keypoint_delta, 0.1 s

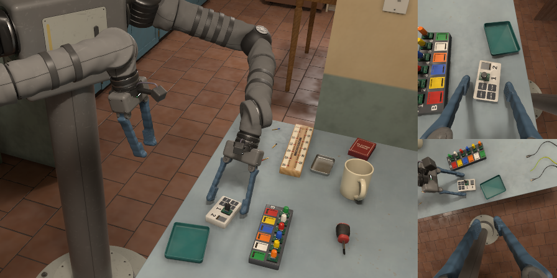R -126 696 1001, 21 98 -1, -41 7 -91, 32. L 87 910 1054, -26 85 -46, -87 0 50, 86. Camera 940, 2 56 83, 100 -4 0

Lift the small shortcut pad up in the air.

R517509502510496501515497499 L499506499501500500501500501
